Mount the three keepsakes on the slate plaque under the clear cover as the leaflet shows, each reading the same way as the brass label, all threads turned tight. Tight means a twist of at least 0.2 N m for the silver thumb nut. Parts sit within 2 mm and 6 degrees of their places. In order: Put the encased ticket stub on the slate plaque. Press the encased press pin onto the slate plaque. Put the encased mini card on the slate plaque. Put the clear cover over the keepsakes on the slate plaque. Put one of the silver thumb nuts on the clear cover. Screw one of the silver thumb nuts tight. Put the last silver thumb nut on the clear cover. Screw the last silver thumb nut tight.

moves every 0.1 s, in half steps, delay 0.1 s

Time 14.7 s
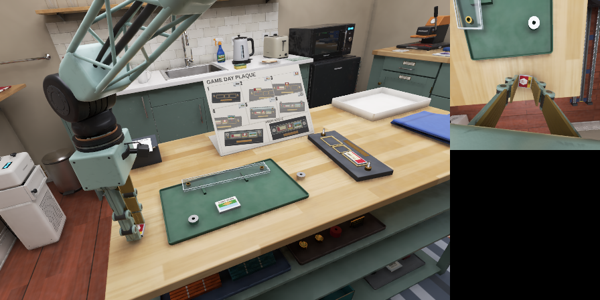C530 R435610353500600500512500401037e531478304

hold
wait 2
R500484500
R506466501
R524442510500494500500
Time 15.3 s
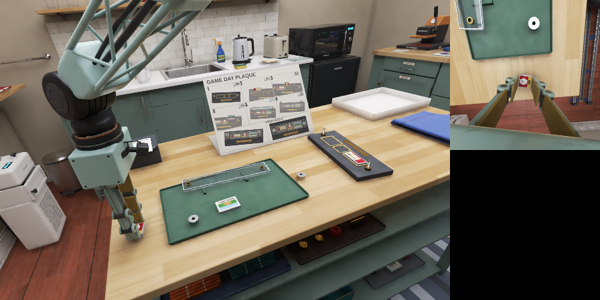C530 R435607353499600500512500401037e532474304

R548434522500488498500
R579442538499478498500
R604464548499470498500
R615484553497468497500
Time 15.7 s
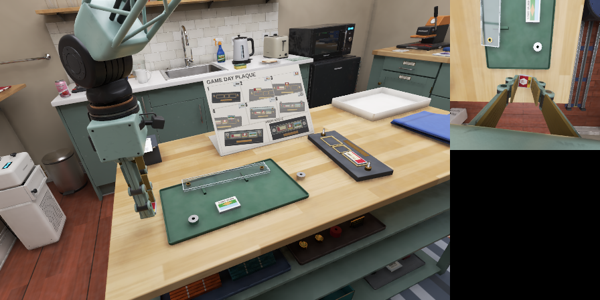C530 R451595361499600501528502404037e541454308

R615494553497468497500
R615500553499466496500
R615500553499466494500
R615498553499466496500
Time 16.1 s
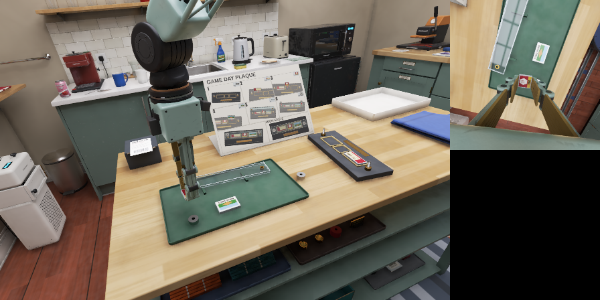C530 R476595372498600500552501415037e555440317

R614500555499466496500
R615500553501466496500
R613498552501466496500
R615500553499466496500
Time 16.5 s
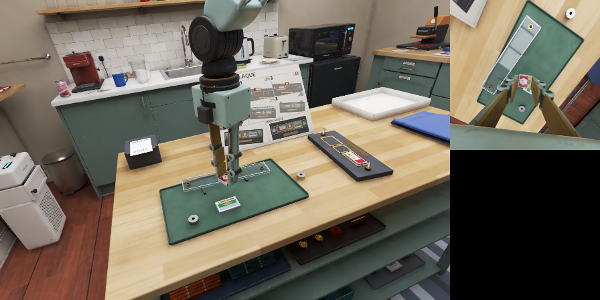C530 R501595384498600500573502432037e568431326

R615500553499466496500
R613500552501466496500
R613500552501466496500
R613500552501468496500
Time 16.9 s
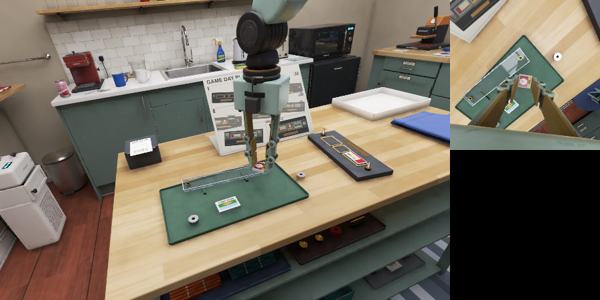C530 R527595396499600500589501454037e582425334

R615500553501468496500
R615498553501466496500
R613498552500466498500
R613500552499466498500
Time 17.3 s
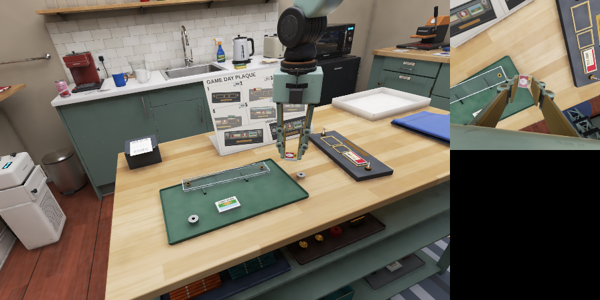C530 R552594407499600500598501478037e597421343

R615502553501466496500
R615502553501468496500
R613502552501468496500
R611504552500468498500
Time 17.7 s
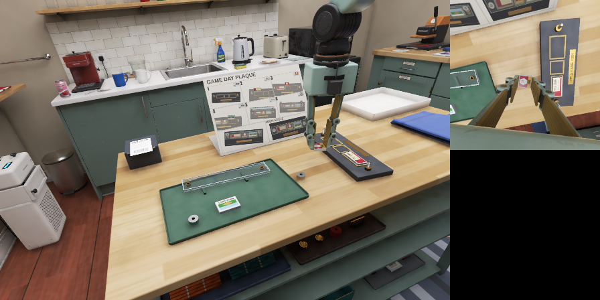C530 R577595419499600499600501504037e612421351

R604510548500472498500
R582520536502484499500
R556528524503494497500
R528526513
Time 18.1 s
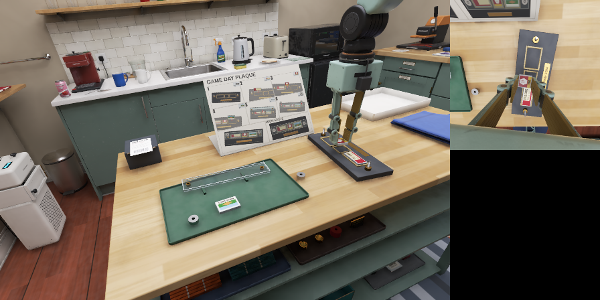C530 R596599427499600499598502519037e624423358

R507520504
R498512500
hold
R498500500500500500500
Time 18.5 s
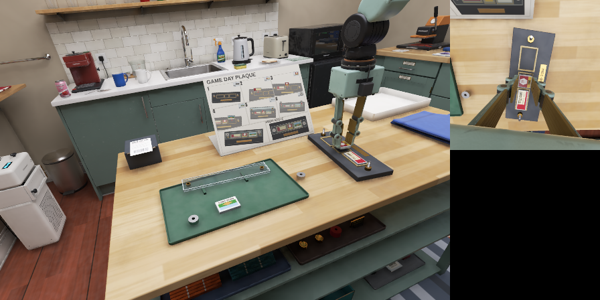C530 R597602428500600500598500518037e623425359

hold
R500500500
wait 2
R500506500500498500500
R500512500
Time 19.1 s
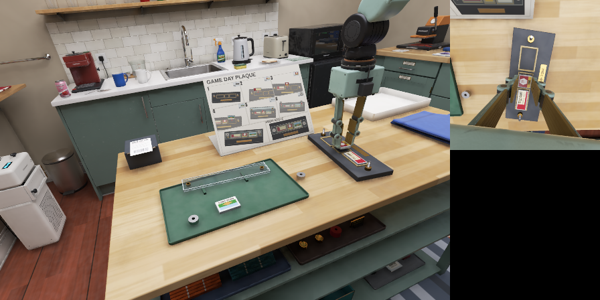C530 R597602428500600500598500519037e623425359

R500514500
R500512500
R500510500
R500508500
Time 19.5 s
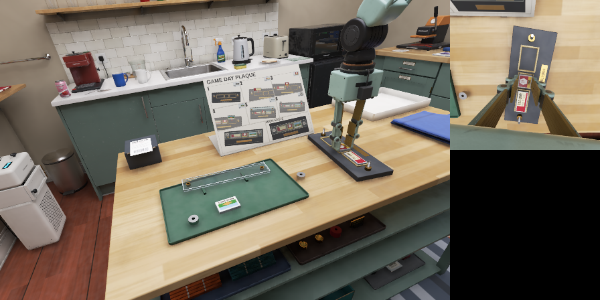C530 R597605428500600500598500519037e623427361

hold
R500502500
hold
hold
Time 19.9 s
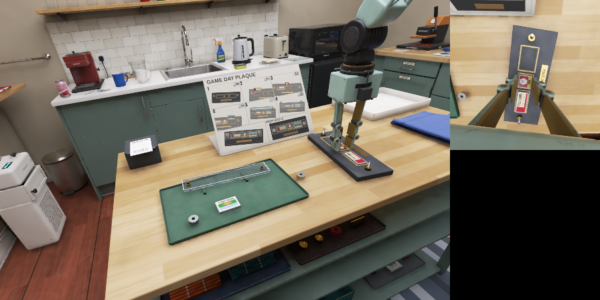C530 R597605428500600500598500519037e623427361

R500502500500500500512
hold
hold
hold
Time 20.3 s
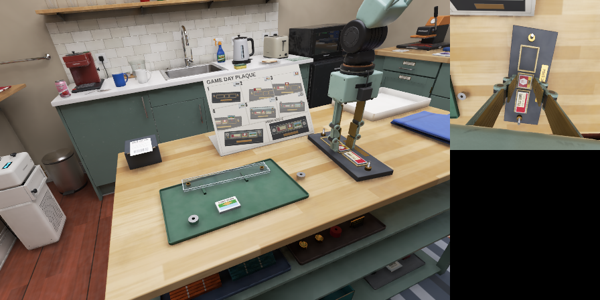C530 R597605428500600500598500520049e623428361

hold
hold
R498484500500500500509
R493470496500498500500
R471458485500490500500
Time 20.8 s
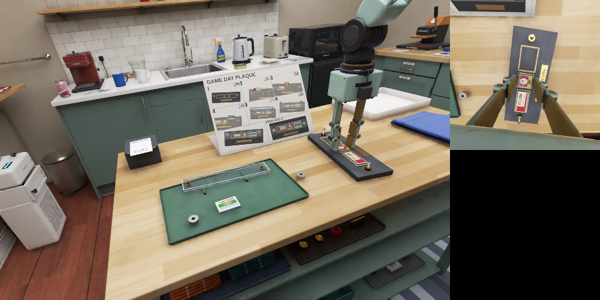C530 R596602428500600500598500520053e623425359

R445458470500478500500
R418466455500464500500
R404478446500452500500
R396494444498448500500
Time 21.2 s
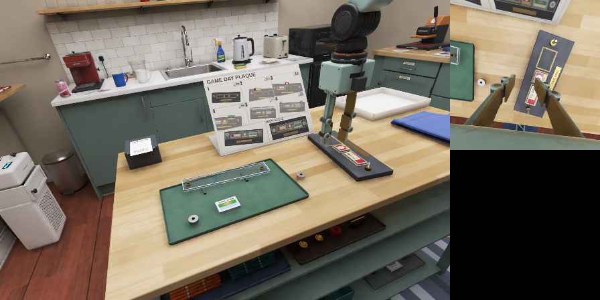C530 R580595419500600501589500545058e613419351

R395498441498448500500
R397500442498448500500
R396500444498448501500
R396500444500448502500
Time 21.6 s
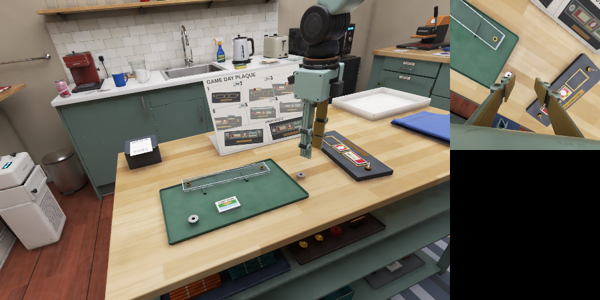C530 R557594406501600500565499576058e598420342

R394500443500448502500
R395500441497448503500
R396502444497450503500
R398502444500450502500
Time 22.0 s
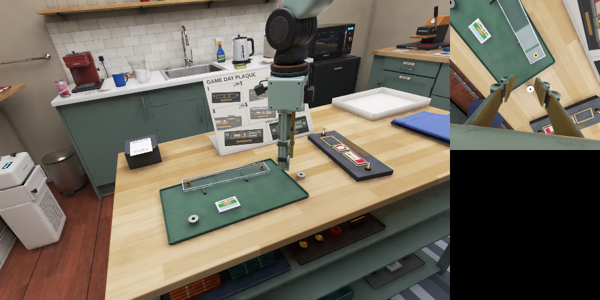C530 R534594393501600500529499596058e584422333

R397502442500448502500
R395502441497448503500
R396502444497450503500
R400506445499452504500
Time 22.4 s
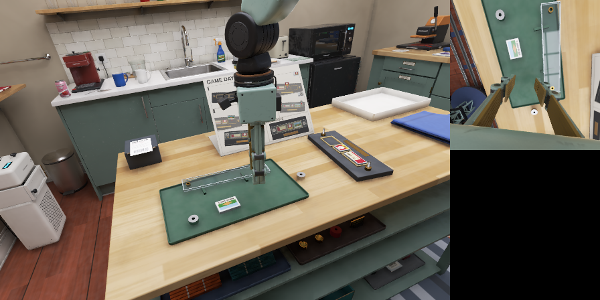C530 R511595380501600500490500599058e571426324

R408514449499456504500
R429522462499470504500
R455528475500486502500
R480528489499496504500
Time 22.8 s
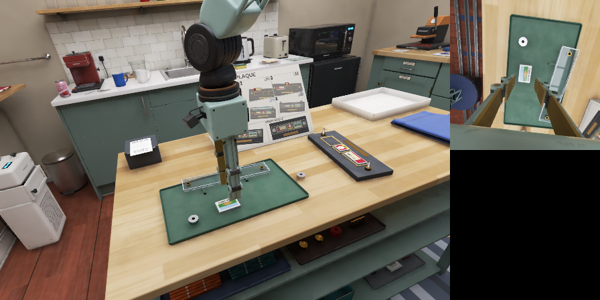C530 R495599371502600500466501594058e561433319

R495522497
R502512500
hold
hold
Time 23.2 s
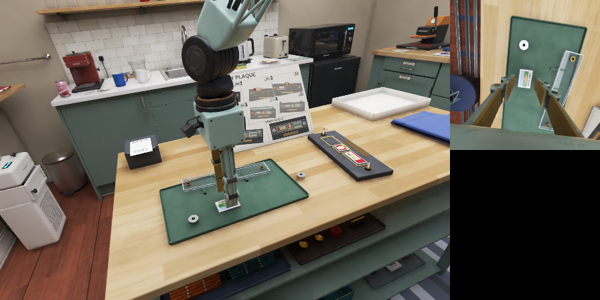C530 R494602371500600500466500594058e560434319

hold
hold
R500516500
R500530500
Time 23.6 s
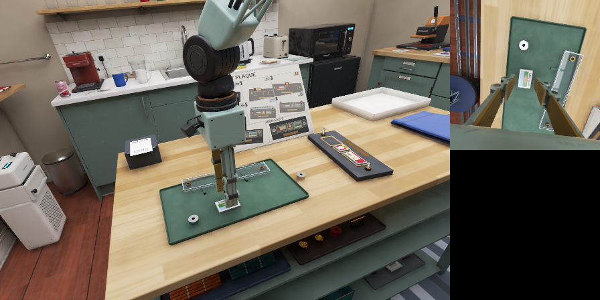C530 R494603371500600500466500594058e560435320

R500536500
R500526500
R500514500
hold
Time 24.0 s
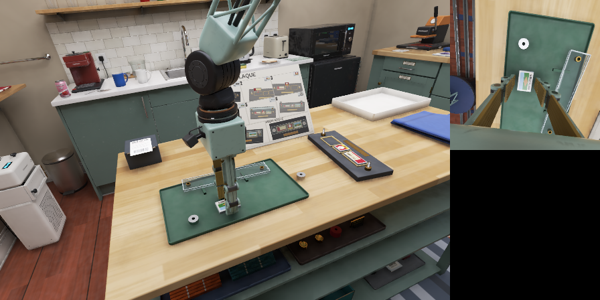C530 R494609371500600499466501594058e558439321

hold
hold
R500500500500500500473
hold
hold
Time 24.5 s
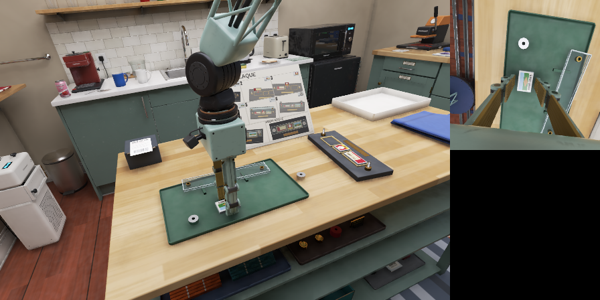C530 R494609371500600500466500594058e558439321

hold
hold
hold
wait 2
R500484500
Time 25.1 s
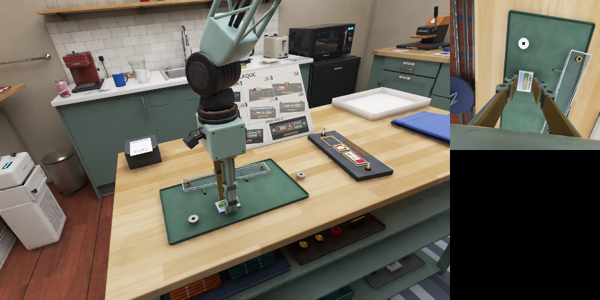C530 R494609371500600500466500594041e558439321

R503466503500502500500
R522446518500512500500
R547438536500522500500
R574448553498536500500
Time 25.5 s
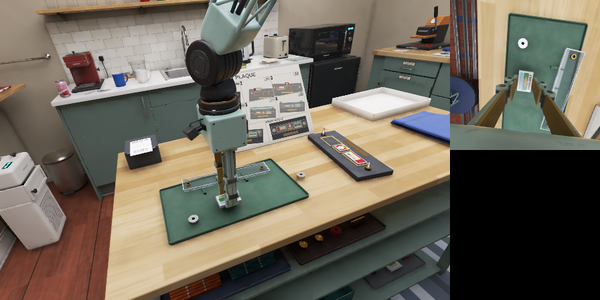C530 R497600373499600501472499596041e564431321

R593470566499548498500
R601490574499552498500
R601496574499550498500
R601498574500550498500
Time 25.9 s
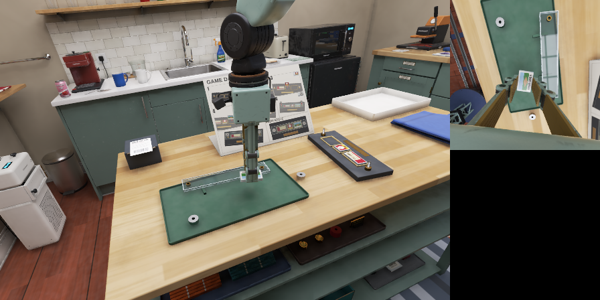C530 R518594388499600500508500600041e578425331

R601502574501552496500
R601500574501552496500
R601500574501550496500
R601500574500550498500
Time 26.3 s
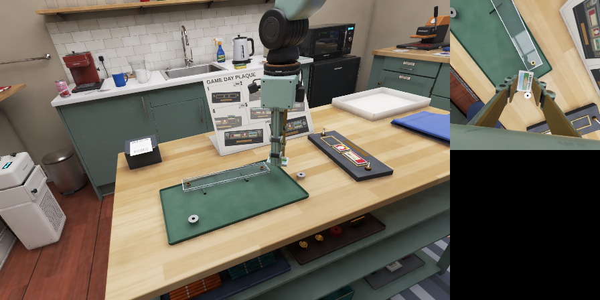C530 R540594404499600499546501589041e592424342

R601500574502552499500
R601500574503552497500
R601500574501550496500
R601500574501550496500
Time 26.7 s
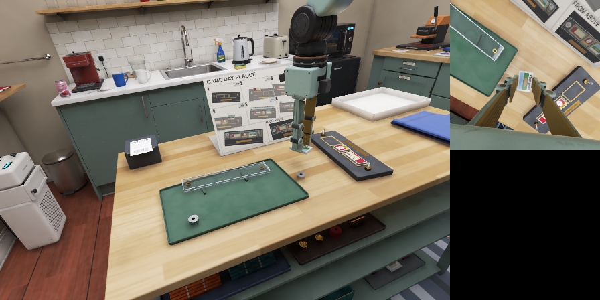C530 R562594421499600499577501564041e606425352

R602502572502552499500
R600506572502550499500
R595512568502544499500
R573520555503530497500
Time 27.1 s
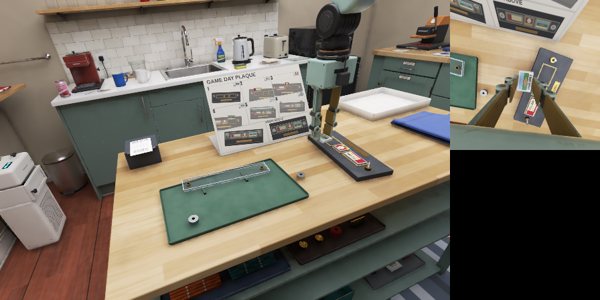C530 R584595437499600499595501530041e620429361

R551524537503516497500
R522526518
R507522504
R499512498502500499500
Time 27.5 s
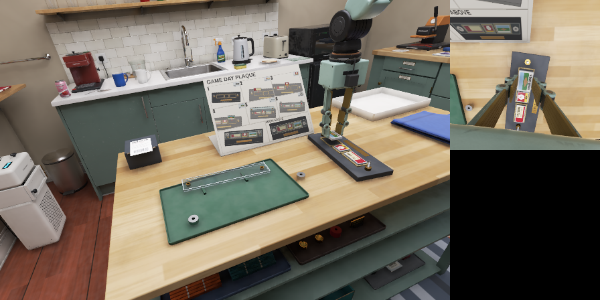C530 R594600444500600499598501519041e623434365

hold
R498500500
hold
hold
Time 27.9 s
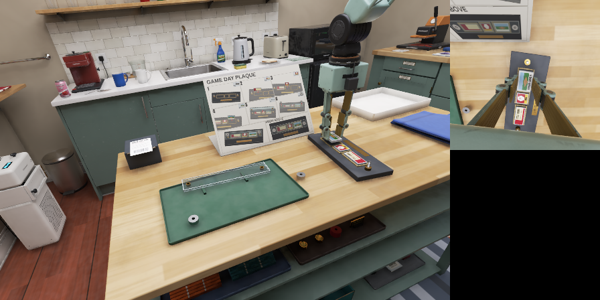C530 R594601444500600500598500519041e623434365

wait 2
R500506502
R500512502
R500514502
R500512500
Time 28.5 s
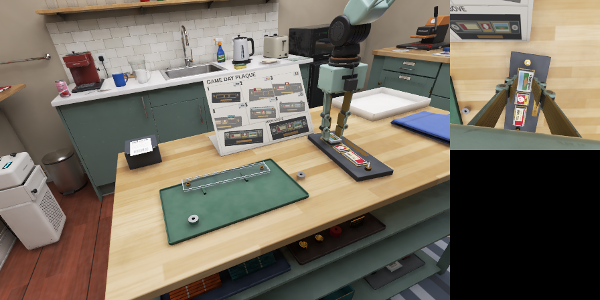C530 R594603444500600499598500519041e623436366

R500510500
R500508500
R500504500
hold
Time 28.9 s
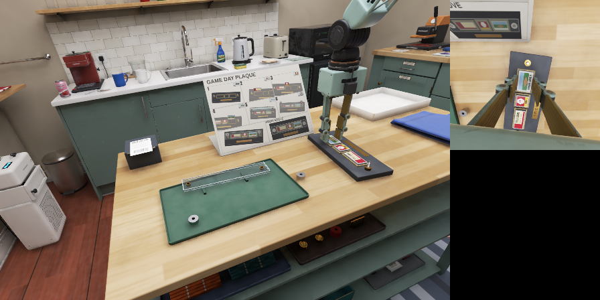C530 R594605444500600500598500519041e622437366

hold
R500502500500500500512
hold
hold
R500502500
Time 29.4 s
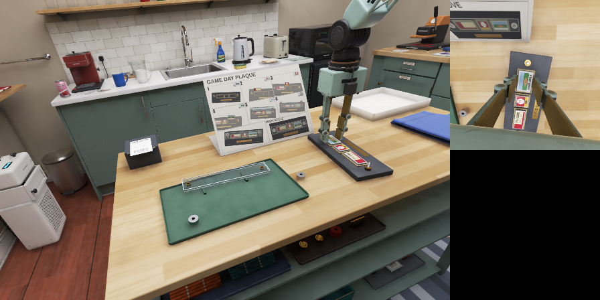C530 R594605444500600500598500519053e623436366

hold
hold
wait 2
R498484500500500500519
R492468498500502500500
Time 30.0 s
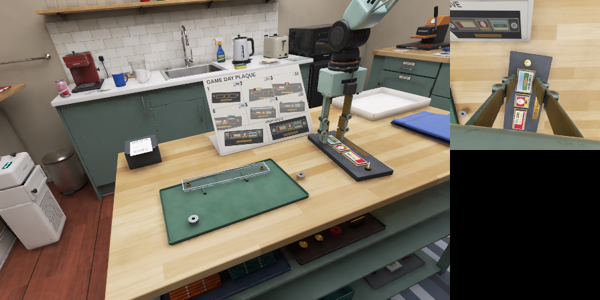C530 R594605444500600500598500519053e623436366

R470452487500512500500
R440452475500524500500
R412464464500536498500
R393478457499546498500
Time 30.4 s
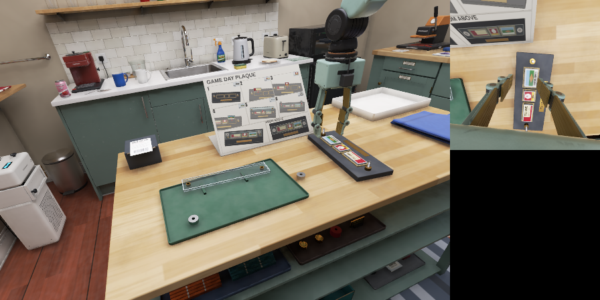C530 R584595440499600501600501506072e616429359

R386494454498550500500
R386498454498550501500
R386500452500550502500
R386502454500550502500
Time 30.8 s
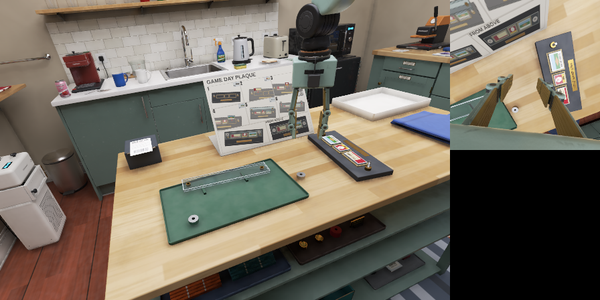C530 R560593430501600500595499468072e601430352

R386502454500550502500
R388502454500550502500
R386500454500550502500
R386500452499550504500
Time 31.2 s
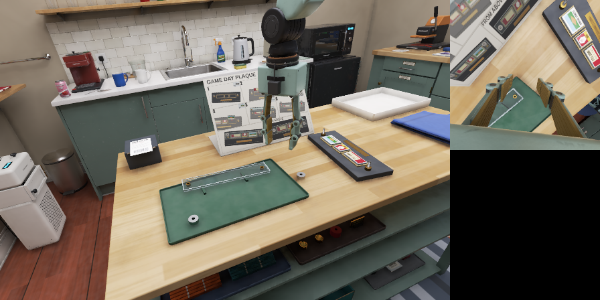C530 R534593419502600500575499434072e586435345

R388502454499550504500
R388502454501550502500
R390504455501548502500
R395512456499544504500
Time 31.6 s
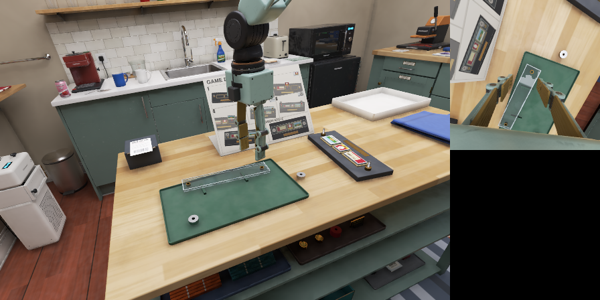C530 R509593409501600500544499410072e572441338

R419522468499530504500
R446528478501516504500
R472528489501506504500
R494522499
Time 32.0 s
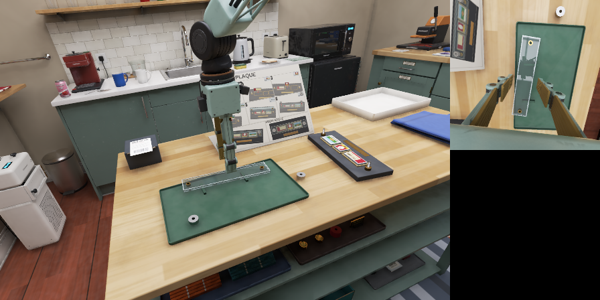C530 R493598402501600500524500403072e564449335

R501512502
hold
hold
hold
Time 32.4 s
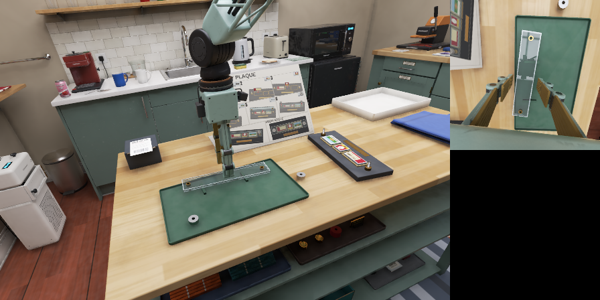C530 R493600402500600500525500403072e564449335

hold
hold
hold
R500516500
R502532500
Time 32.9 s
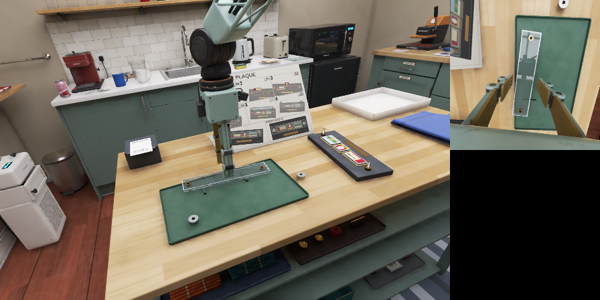C530 R493601402500600500525500403072e564450335

R500536500
R500526500
R500514500
hold
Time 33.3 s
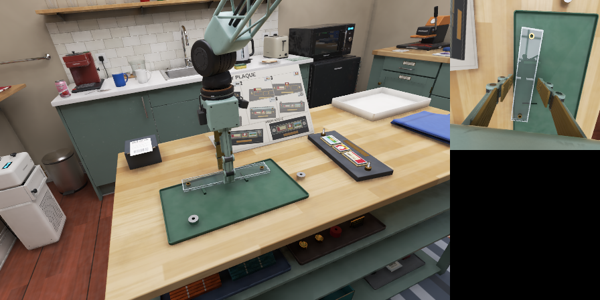C530 R493607402500600500525500403072e563454336

hold
hold
R500502500500500500473
R500500500
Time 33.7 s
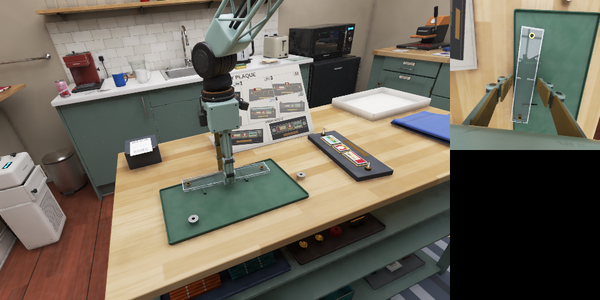C530 R493607402500600500525500403072e563454336

hold
hold
hold
hold
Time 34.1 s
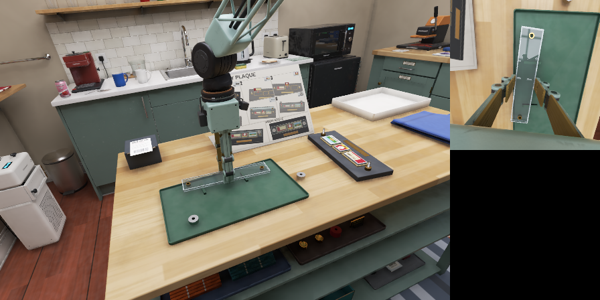C530 R493607402500600500525500403055e563454336

hold
hold
R500484500
R504466501500498500500
R521438505500488500500
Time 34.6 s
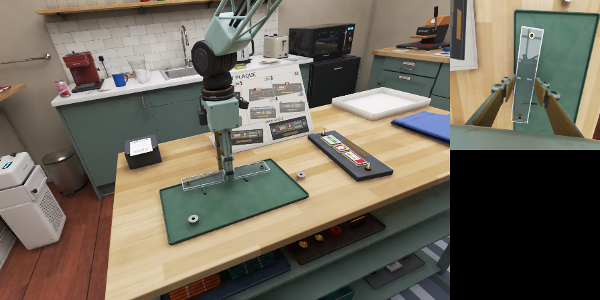C530 R494604402500600500525500403055e564451336

R543426510500476500500
R576432517498464500500
R601452525497454497500
R617476528497450497500
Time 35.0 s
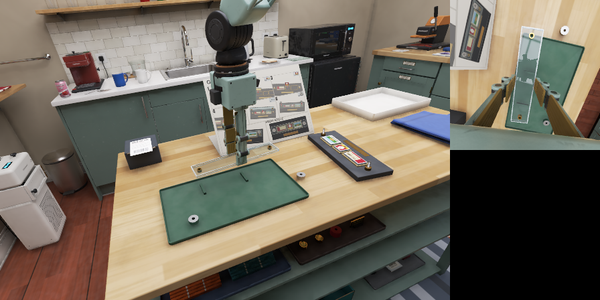C530 R509591406499600501550502414055e575435336

R622490530497450497500
R624498530499450496500
R622498530499450496500
R623498528499450496500
